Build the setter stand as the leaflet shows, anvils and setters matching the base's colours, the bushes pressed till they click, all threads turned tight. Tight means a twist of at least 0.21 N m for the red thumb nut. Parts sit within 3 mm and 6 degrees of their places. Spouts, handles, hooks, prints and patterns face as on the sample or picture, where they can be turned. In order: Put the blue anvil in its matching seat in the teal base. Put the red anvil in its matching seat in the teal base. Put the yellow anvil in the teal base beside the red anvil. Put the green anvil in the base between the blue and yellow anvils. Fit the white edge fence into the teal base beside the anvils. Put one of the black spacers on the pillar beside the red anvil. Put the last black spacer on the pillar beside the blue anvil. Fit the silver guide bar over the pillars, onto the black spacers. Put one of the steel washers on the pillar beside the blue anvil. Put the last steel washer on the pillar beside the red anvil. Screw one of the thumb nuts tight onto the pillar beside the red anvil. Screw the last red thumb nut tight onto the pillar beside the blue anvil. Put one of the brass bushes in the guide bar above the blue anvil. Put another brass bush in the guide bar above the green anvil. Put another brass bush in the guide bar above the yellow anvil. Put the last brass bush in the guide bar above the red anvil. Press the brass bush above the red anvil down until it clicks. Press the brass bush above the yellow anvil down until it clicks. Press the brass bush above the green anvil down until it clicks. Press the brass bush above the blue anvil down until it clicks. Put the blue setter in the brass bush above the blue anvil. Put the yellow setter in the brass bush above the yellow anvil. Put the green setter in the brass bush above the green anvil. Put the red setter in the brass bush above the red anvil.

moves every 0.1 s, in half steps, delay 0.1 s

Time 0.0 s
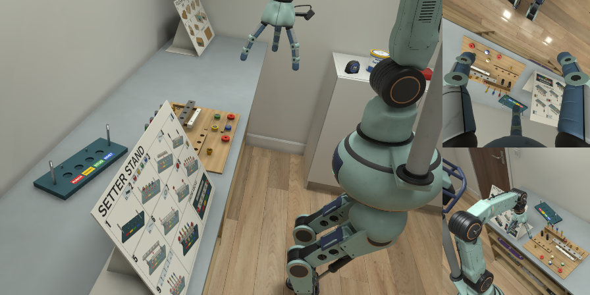C534 R541583493499600500474500403142t500418647i571541647m429541647e627499492

hold
B500501500
B502504500
B503508501
B505512502
B506515502
B508519502
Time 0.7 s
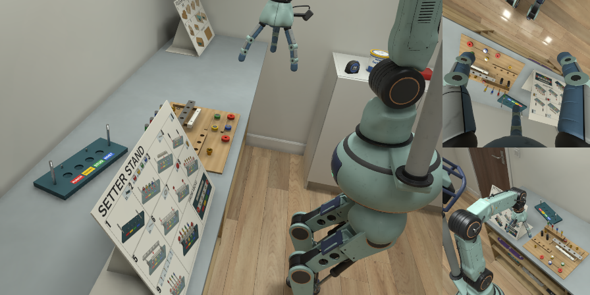C534 R540583490499600500474500403142t500418647i571541647m429541647e625499490

B509522502
B510525503
B511528503
B512531503
B513533504
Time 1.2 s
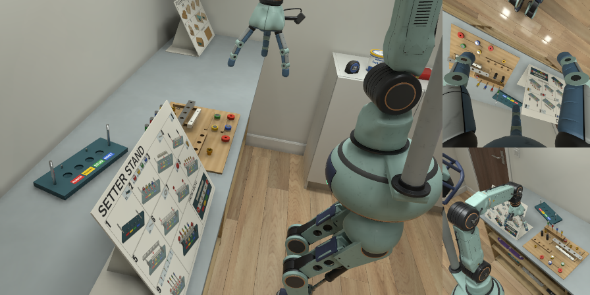C534 R531583478499600500475500403142t500418647i571541647m429541647e617499478

B514535504
B514535504
B515537504
B515538504
B515538504
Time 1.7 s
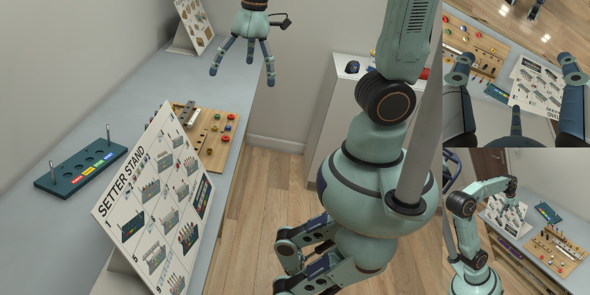C534 R519583460499600500476500403142t500418647i571541647m429541647e604499462

B515537504
B515537504
B515537504
B514536504
B513534504
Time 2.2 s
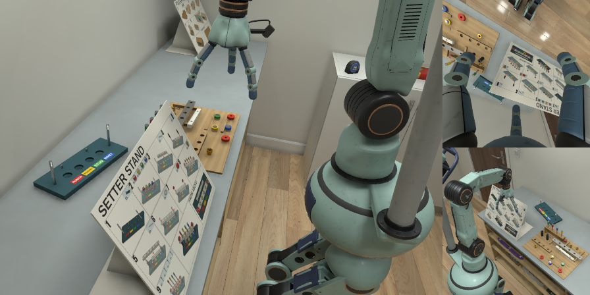C534 R508583442499600500478500402142t500418647i571541647m429541647e591499443

B512531504
B512528503
B511525503
B509523503
B508520502
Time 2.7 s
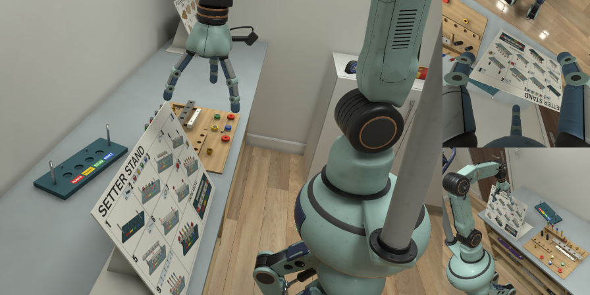C534 R497583425499600500479500402142t500418647i571541647m429541647e581499428

B507516501
B505513501
B503509501
B502506501
hold
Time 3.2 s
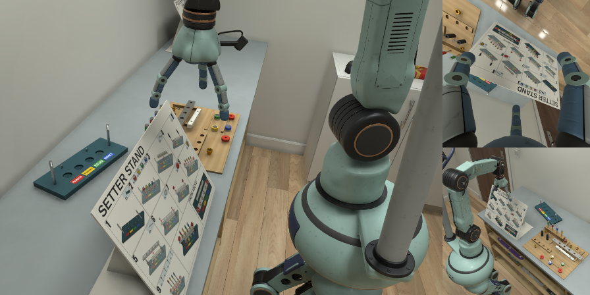C534 R491583416499600500480500402142t500418647i571541647m429541647e576499421

B502500500
B505499500
B507500500
B508500500
B509500500
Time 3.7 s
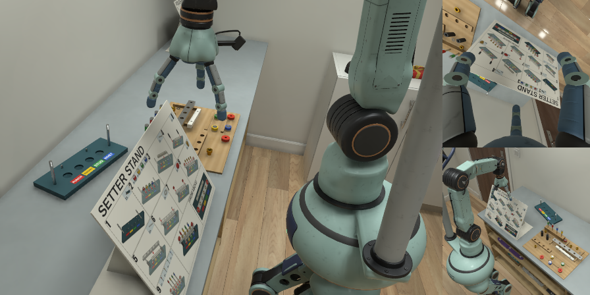C534 R490583416499600500480500402142t500418647i571541647m429541647e574499421

B508500500
B505500500
hold
hold
hold
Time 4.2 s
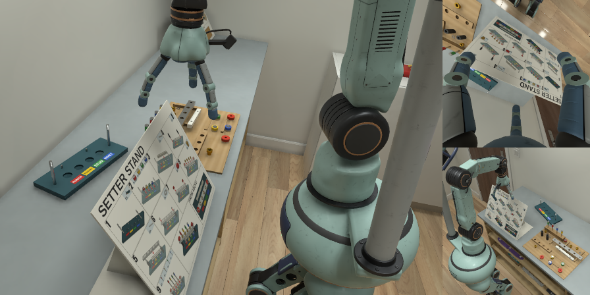C534 R485583417499600500480500402142t500418647i571541647m429541647e571499421

hold
hold
hold
hold
hold
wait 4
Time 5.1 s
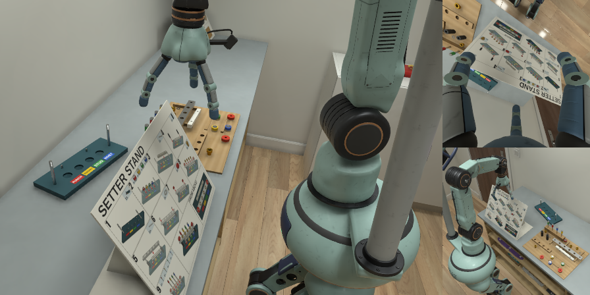C534 R486583417499600500480500402142t500418647i571541647m429541647e571499421

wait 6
R498490501e500490500
R498472501e500474500
R496458500501500502500e502458499
R496458500e499452498
R498466501e497454499
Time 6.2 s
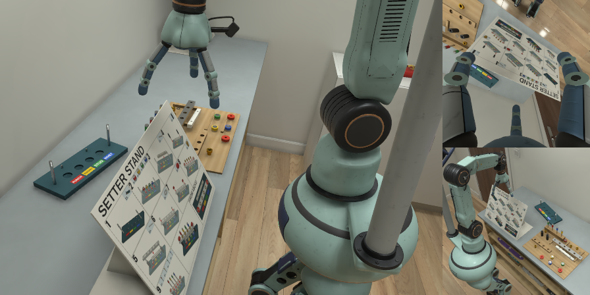C534 R485576417498600500480500402142t500418647i571541647m429541647e571494421

R503482501499500498500e497468499
R504500500
R506504499499500498500
hold
hold
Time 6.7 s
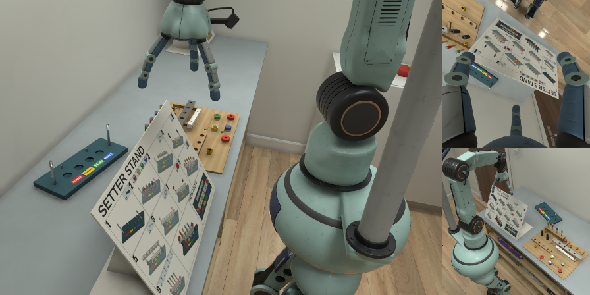C534 R486573417499600500480500402142t500418647i571541647m429541647e571487421

hold
R500496509500502500500t500509500i492495500m508495500
R506494517500504500500t500512500i490494500m510494500
R513500532500508500500t500511500i491495500m509495500
R515512546500510500500t500508499i491495499m509495499
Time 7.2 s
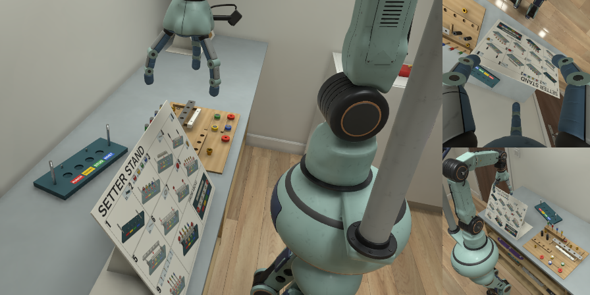C534 R487572419499600500478499402127t500428647i562536647m438536647e572487421

R518524558501510502500t500506500i491495500m509495500
R521532565501508502500t500505500i491495500m509495500
R524540575500508500500t500506500i490494500m510494500
R525548583500510500500t500507500i490494500m510494500
R527550587501510502500t500508500i490494500m510494500
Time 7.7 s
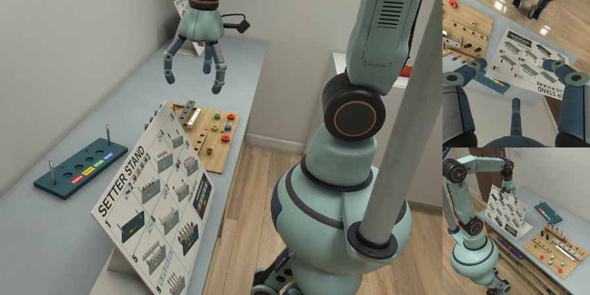C534 R493581438498600499469498405100t500438647i548528647m452528647e574487420

R527552587503510501500t500508500i490494500m510494500
R526552585502510499500t500508500i490494500m510494500
R527554587502510499500t500508500i489494500m511494500
R527556587503508501500t500508500i489494500m511494500
R528556584501508502500t500511500i490495500m510495500
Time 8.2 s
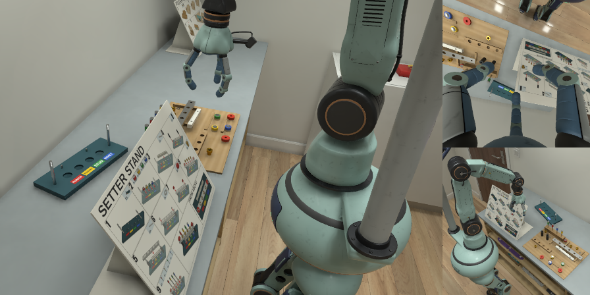C534 R500595462498600499460498408068t500451647i533519647m467519647e566488422

R526554585501510502500t500512500i495497500m505497500
R524554586503510501500t500512500i497498500m503498500
R524556586502510499500t500506500
R526558585502510499500t500511496i484491493m516491493
R526558585503510501500t500505500i499500500m501500500
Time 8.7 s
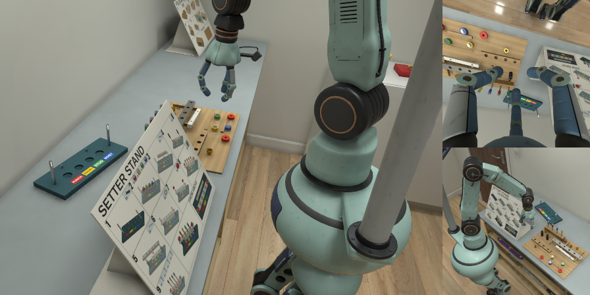C534 R507609483497600499453497412047t500466647i526515647m474515647e555491435

R524558586503510501500t500511497i488493495m512493495
R524556584503510501500t500499502i507504503m493504503
R525558583503508501500
R525560583502508499500t500496502
R522560580502510499500
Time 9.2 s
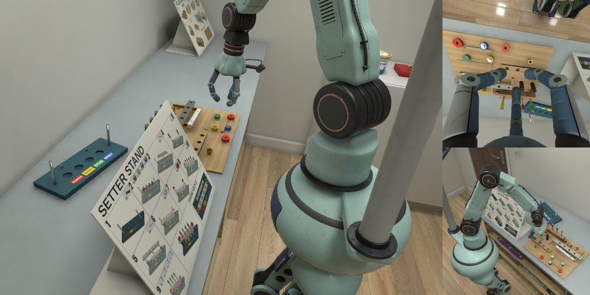C534 R515627509496600500445497417038t500472647i523513646m477513646e547499455

R521560574501510502500
R519556570501510502500
R516550559503510501500
R512544545503510501500
R509540533502508499500
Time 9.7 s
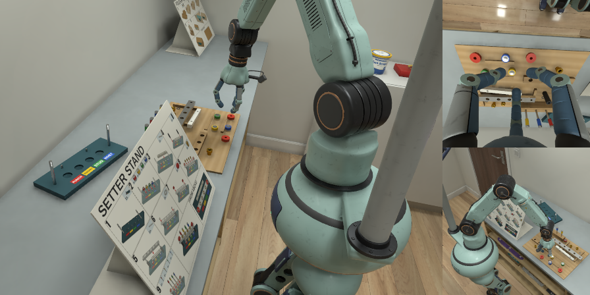C534 R521642528495600500437497422041t500471647i525514647m475514647e544511474

R507534521502504499500
R502526510
R499520503
R500516500
R500512500
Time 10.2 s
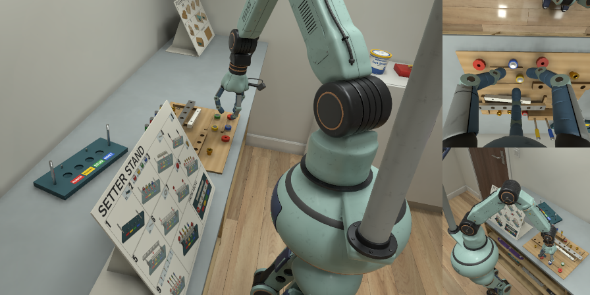C534 R522650532495600501435498424041t500471647i525514647m475514647e543518481

R500506500
hold
hold
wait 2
R500508500500502500500
R498516501
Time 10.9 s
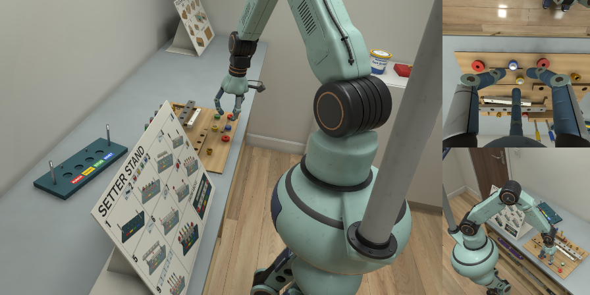C534 R522651532495600501435498424041t500471647i525514647m475514647e543519482

R498522505501502497500
R499526507501504497500
R499530507501504497500
R498532505501504497500
R499530503
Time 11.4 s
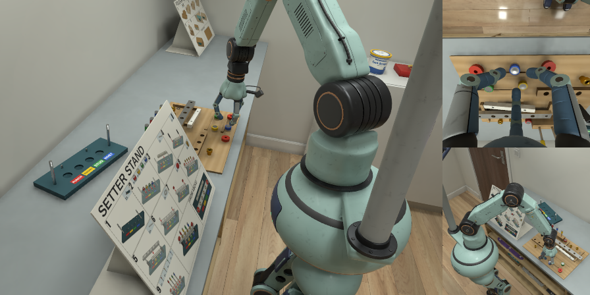C534 R522658533497600501433499426041t500471647i525514647m475514647e541524485

R500528500502502499500
R500522500
R500516500
R500508500
R500504500
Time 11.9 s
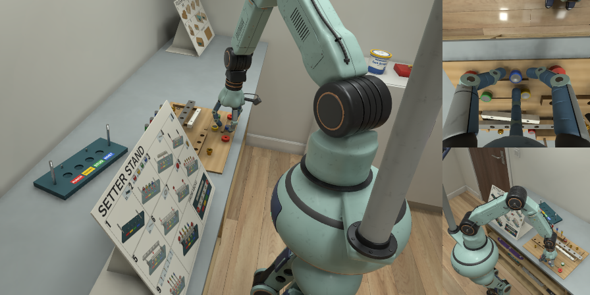C534 R522665533498600502431500427041t500471647i525514647m475514647e539528488

hold
hold
hold
Rt500505500i495497500m505497500
hold
Rt500506500i495497500m505497500
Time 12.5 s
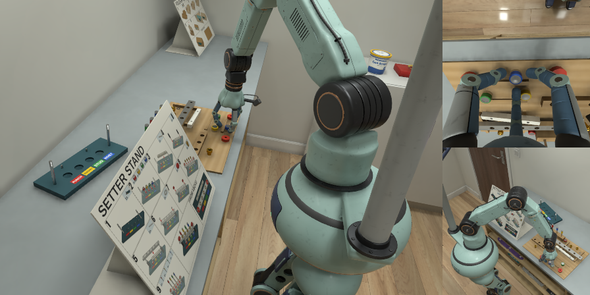C534 R522665533498600502431500427037t500474647i523513647m477513647e539529488

Rt500505500i495497500m505497500
Rt500505500i495497500m505497500
Rt500505500i495497500m505497500
Rt500506500i495497500m501499500
Rt500503499i497498498m505497498
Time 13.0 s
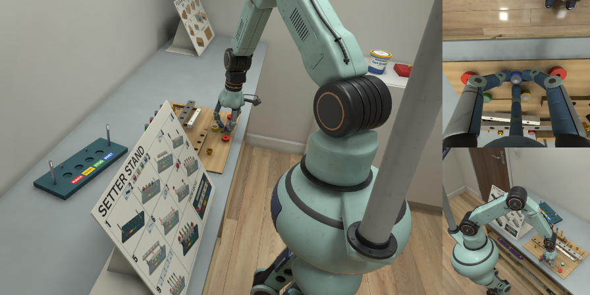C534 R522665533498600502431500427024t500480647i517510648m482511648e539529488

Rt500505497i493495496m509495495
Rt500506496i492494495m511493494
R500494500i492495496
R502484499
R500468500m507496497
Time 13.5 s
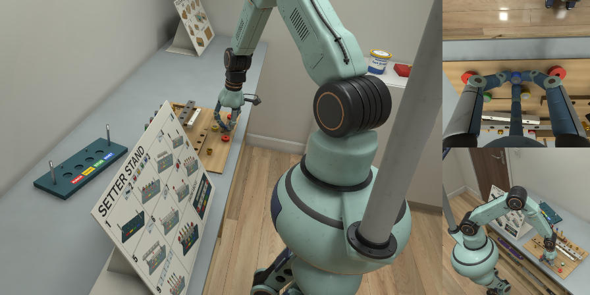C534 R522664533498600502431500427020t500481646i515510647m485508646e539528488

R497456497500502500500m505498498
R488446492500504500500t500507498i492494496m505497498
R475436489500506500500t500507497i491493495m507496497
R458432482500508500500t500508496i490492494m508495496
R440438471498508501500t500509496
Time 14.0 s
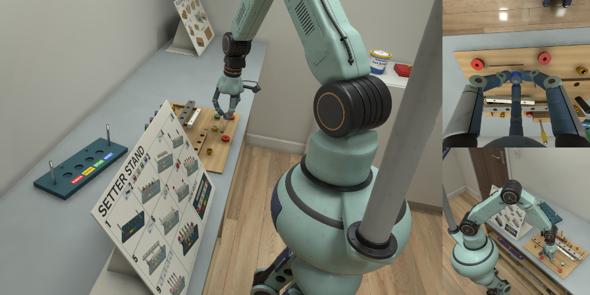C534 R518650531498600503429500430019t500482646i515509646m485508646e540520481

R425450462498506501500
R417460459499506498500
R412468457499508498500i490492494
R410478458498508501500
R407484457499506503500
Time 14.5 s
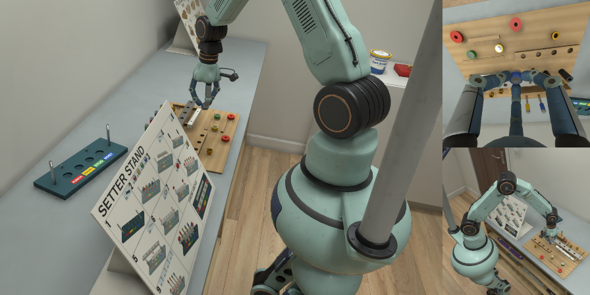C534 R496638520499600502424500435019t500482646i515509646m485508646e534514469

R409488456500506500500
R408492454500508500500i491491494
R406494455499508503500
R409496456499506503500
R409500456500506500500
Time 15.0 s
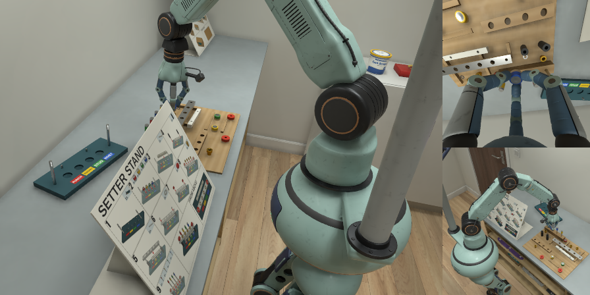C534 R470635508498600502420500440019t500481646i515509646m486508646e523516462

R406502455500508500500
R406504455498508501500
R406506455499506503500
R409510456501506502500
R409516456501508502500
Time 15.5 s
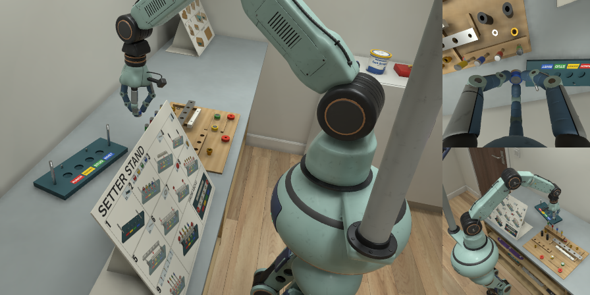C534 R444636495498600502416500446019t500481646i515509646m486508646e510526457

R406522455500508500500
R413530459498506501500
R426542464499506503500
R446550474501506502500
R470554487501506502500i491490494m507496497
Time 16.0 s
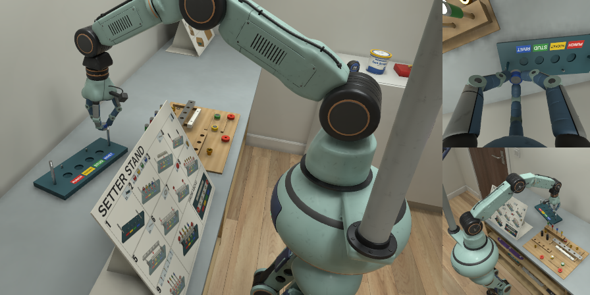C534 R421645484499600502412500452019t500481646i515509646m486508646e496543452

R487552495
R497544499t500507497i492492495m505497498
R500536500t501506497i494493496m502498499
R500528500i493493496
R500518500t501508497
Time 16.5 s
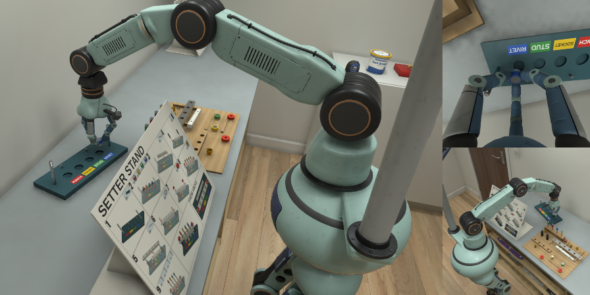C534 R419657483498600502411499454020t500481646i516508646m485508646e492554452

R500512500
R501508502
R500504500
hold
hold
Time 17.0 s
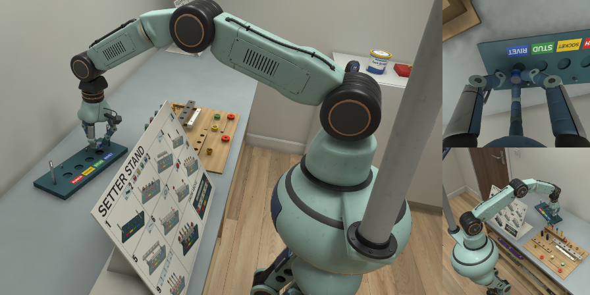C534 R418660483498600502411499454020t500481646i516508646m485508646e491556453

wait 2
R503502497503500501500
R504504494504500505500
R505506491508500507500
R506506489510500508500
R504506489510500507500
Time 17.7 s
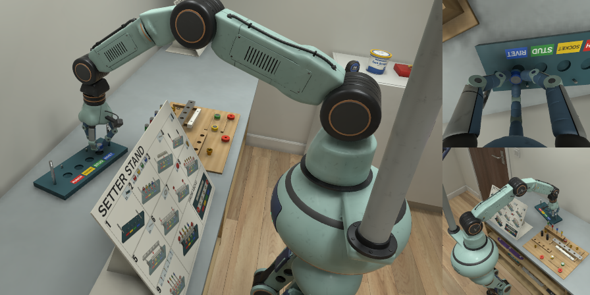C534 R419661482495600505411498454020t500481646i516508646m485508646e492553451

R503508492506500504500
R502508495
R502506499
R500506500
R500506500
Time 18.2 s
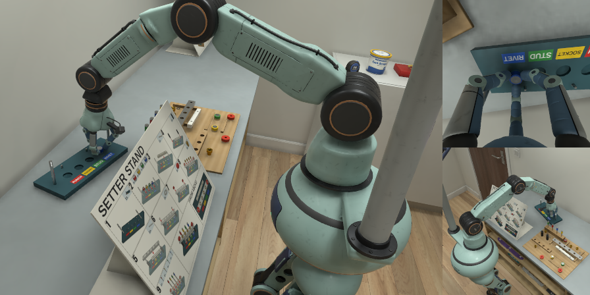C534 R420663480491599510412497453020t500481646i516508646m485508646e492550449

hold
hold
hold
Rt500504498i497497498m501499499
Rt500499500i499500500m501500500
Rt500498500i502501500m498501500
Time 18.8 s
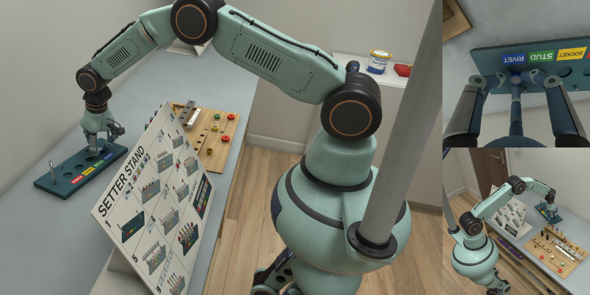C534 R420664480491599510412497453020t500481646i516508646m485508646e492551449

Rt500496500i504502500m496502500
Rt500490500i510505500m490506500
Rt500485500i514508500m486508500
Rt500489500i511507500
hold
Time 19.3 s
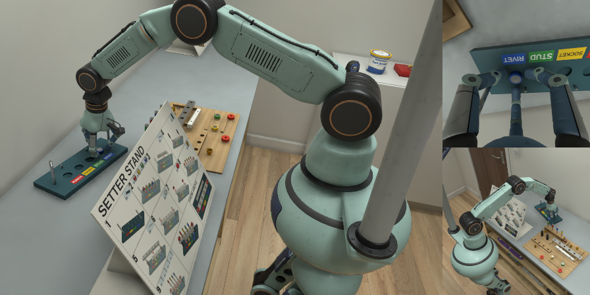C534 R420664480491599510412497453041t500470647i524513646m476514646e492551449

hold
hold
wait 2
R500494500
R500482500
R503468501500496500500
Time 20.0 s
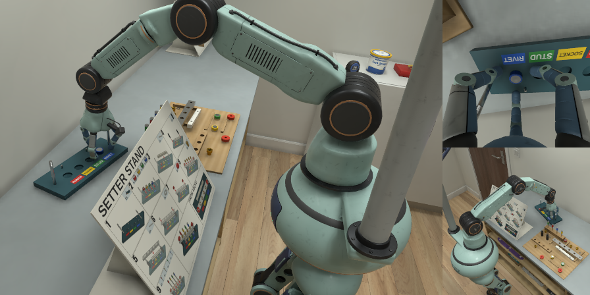C534 R420663480491599510412497453055t500465647i531518646m469517646e492550449

R505456502500490500500
R511446504499482498500
R520442504498476496500
R528442509497472497500
R535446514497468497500
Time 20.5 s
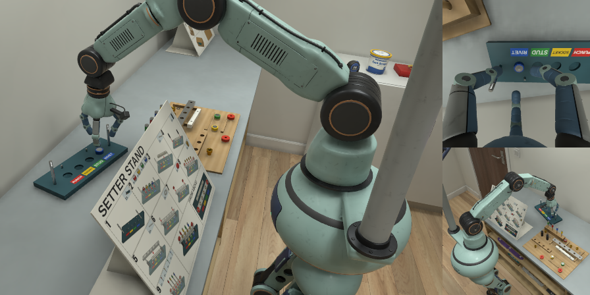C534 R421652480491599509417498445055t500465647i531518646m469517646e496541449

R543452522498468496500
R547460529498470496500
R546470534497470495500
R547476540497470495500
R546482547498470496500
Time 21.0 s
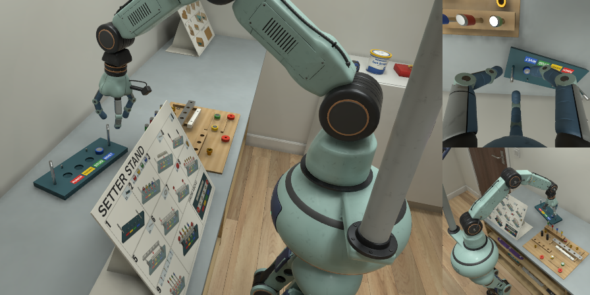C534 R434638487492600504439499421055t500465647i531518646m469517646e505529452

R543488550498470496500
R538492553500470496500
R535494556500468496500
R533498557500470496500
R532500560500470496500
